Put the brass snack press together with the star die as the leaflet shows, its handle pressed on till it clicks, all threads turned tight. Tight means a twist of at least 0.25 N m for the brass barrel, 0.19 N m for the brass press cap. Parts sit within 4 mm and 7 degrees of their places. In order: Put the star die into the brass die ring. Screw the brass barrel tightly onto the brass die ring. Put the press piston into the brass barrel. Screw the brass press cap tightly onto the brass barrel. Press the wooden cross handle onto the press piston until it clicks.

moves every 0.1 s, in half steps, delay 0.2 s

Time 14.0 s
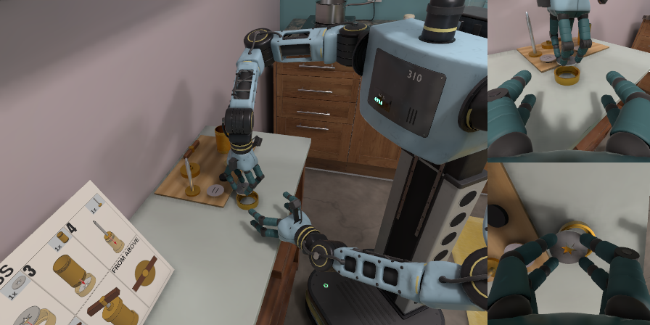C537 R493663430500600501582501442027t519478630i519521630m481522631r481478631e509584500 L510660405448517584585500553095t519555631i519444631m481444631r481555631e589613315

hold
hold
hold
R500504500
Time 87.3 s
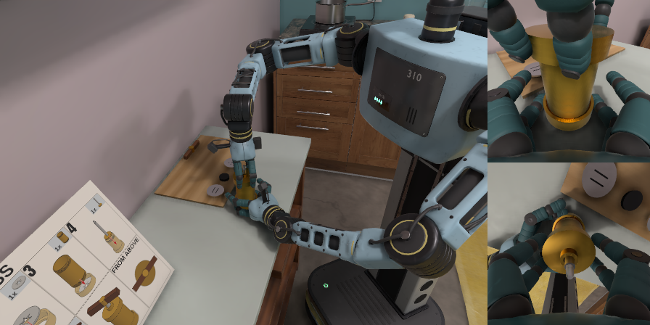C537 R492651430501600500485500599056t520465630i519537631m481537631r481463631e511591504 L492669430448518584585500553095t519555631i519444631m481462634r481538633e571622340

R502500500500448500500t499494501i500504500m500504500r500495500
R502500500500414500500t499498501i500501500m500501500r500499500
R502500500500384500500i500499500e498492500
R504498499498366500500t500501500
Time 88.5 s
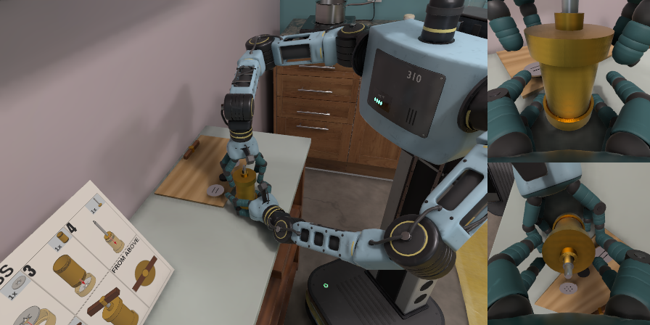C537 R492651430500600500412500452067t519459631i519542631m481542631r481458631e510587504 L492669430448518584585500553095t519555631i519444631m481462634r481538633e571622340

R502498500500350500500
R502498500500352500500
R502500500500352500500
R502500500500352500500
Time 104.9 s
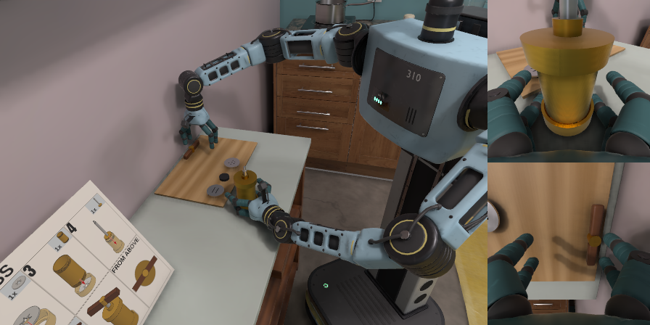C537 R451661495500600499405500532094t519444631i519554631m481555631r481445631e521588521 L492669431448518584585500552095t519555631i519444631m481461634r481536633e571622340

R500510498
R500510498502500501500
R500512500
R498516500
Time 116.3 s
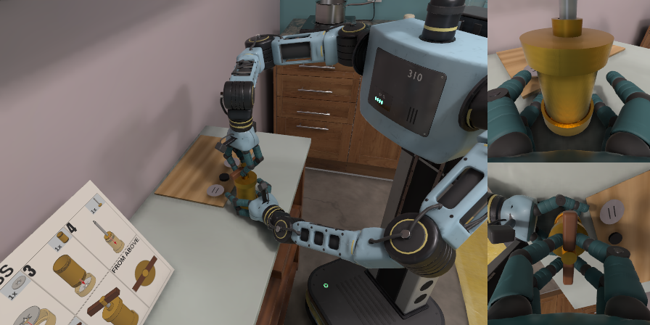C537 R492642428499600502423498564008t519489629i519513631m481512631r481487630e509587501 L492669430448518584585500553095t519555631i519444631m481461634r481536633e571622341

R502514500
R502504500500500498500
R504494499
R504486499
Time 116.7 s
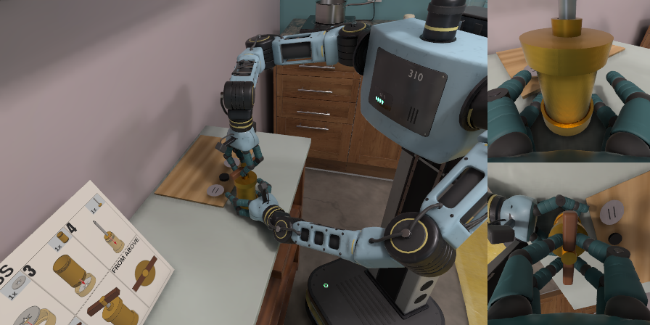C537 R492642428499600502423498563008t519489629i519513631m481512631r481487630e509587501 L492669431448517584585500552095t519555631i519444631m481461634r481536633e571622341

R504484499
R504486499
R504494499
R504504499
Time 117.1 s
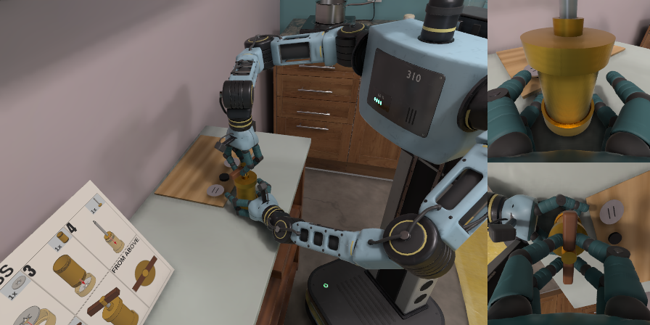C537 R492641428500600502423498564009t519489629i519513631m481512631r481487630e509586502 L492669430448518584585500552095t519555631i519444631m481462634r481536633e571622340

R504508499
R504510499
hold
hold
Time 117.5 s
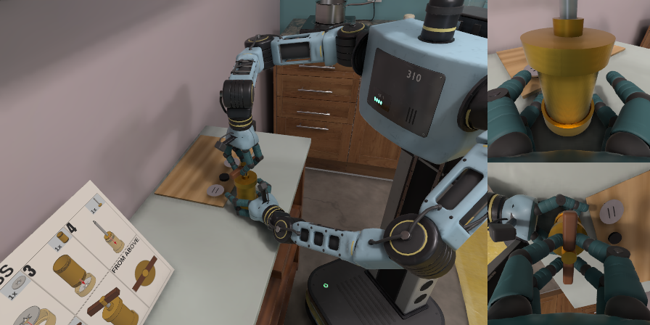C537 R492641428499600502423498564009t519489629i519513631m481512631r481487630e509587502 L492669430448518584585500553095t519555631i519444631m481462634r481536633e571622340

hold
R502500500t500525486i500462473m500462473r500537475 Lm500516499r500487499
R502498500t500509496i500485493m500485493r500514494 Lm500505500r500496500
Rt500499500i500501500m500501500r500499500 Lt500501500i500499500m500499500r500501500
Rt500497500i500503500m500503500r500497500 Lt500504500i500496500m500497500r500503500
Rt500496500i500504500m500504500r500496500 Lt500502500i500498500m500497500r500503500
R502498500t500483501i500516500m500518500r500484500 L503498497t500499500i500502500
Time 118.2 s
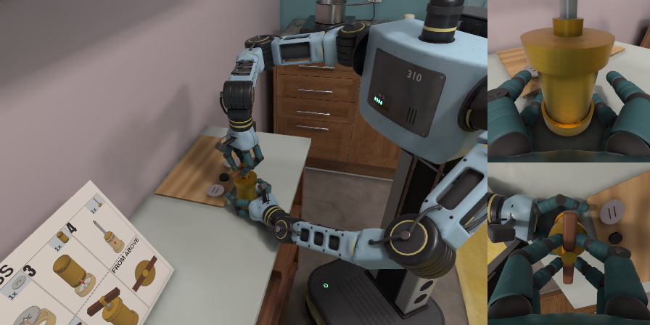C537 R492641428500600502423499564014t519486630i519516631m481514631r481484630e509587502 L492669430448518584585500553098t519557631i519443631m481459634r481538634e571622340

R502490500t500483501m500516500r500483500 L506498492
R502482500t500489501i500511500r500489501 L511498485m500492500r500510499
R504466499r500496500e497484497 L517498476m500490499r500515499
R504452499i500501500m500501500e495474497 L523498466m500490498r500513498
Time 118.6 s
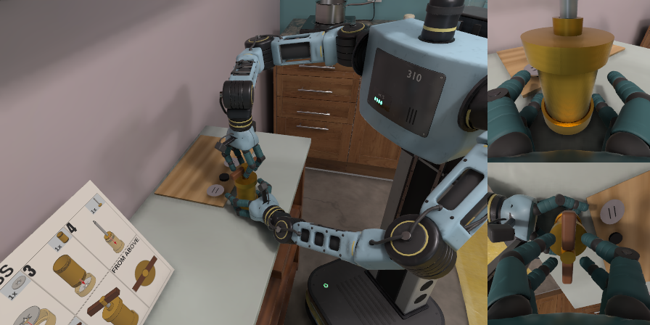C537 R492641428500600502423499564042t519471631i519529631m481528631r481471631e509586502 L492669430448518584585500553096t519556631i519445631m481458634r481540634e572622339

R509436502 L532494453i500499500m500493498r500508498
R514424505 L540490441m500495498
R524422513 L542482433
R533426517 L544476432
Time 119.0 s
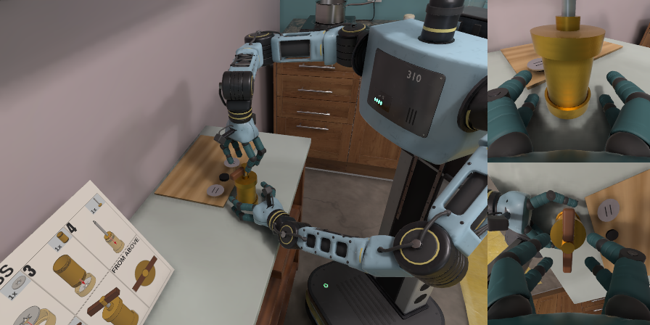C537 R493633428499600502423499564045t519469631i519531631m481531631r481469631e509582502 L496668424448518583585500553095t519556631i519445631m481447632r481554632e576621332

R533444519 L544472432
R528460516 L543470437
R517478510 L537472446
R510490506 L527478459
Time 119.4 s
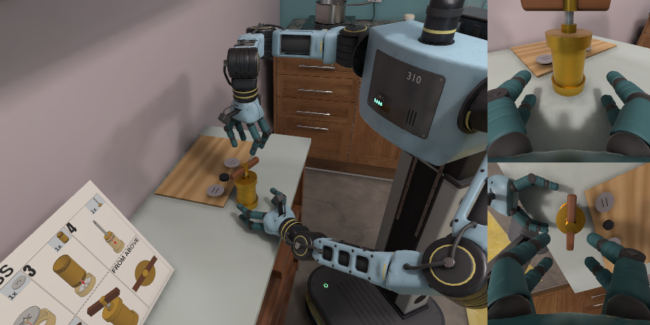C537 R497621431499600501423499564045t519469631i519531631m481531631r481469631e510579505 L503664412448518583585500553096t519556631i519444631m481445631r481555631e583617321

hold
L508494490
hold
hold
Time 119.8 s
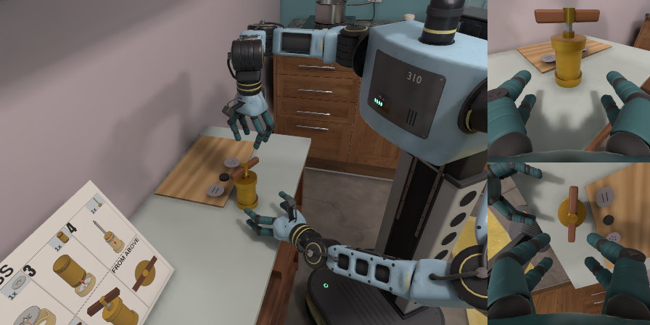C537 R499620432500600502423499564045t519469631i519531631m481531631r481469631e510578505 L507661406448518583585500553096t519556631i519444631m481445631r481555631e586614316

hold
hold
hold
hold
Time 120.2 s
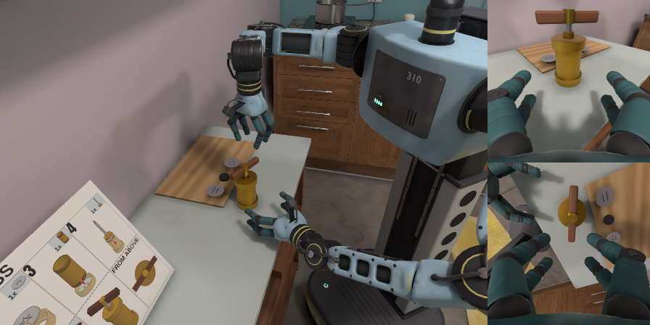C537 R499620432500600502423499564045t519469631i519531631m481531631r481469631e510578505 L507661406448518584585500553096t519556631i519444631m481445631r481555631e587614316

hold
hold
hold
hold
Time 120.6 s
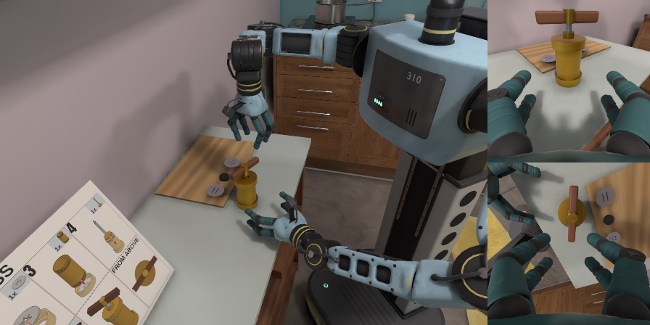C537 R499620432500600502423499564045t519469631i519531631m481531631r481469631e510578505 L507661406448518584585500553096t519556631i519444631m481445631r481555631e586614316

done
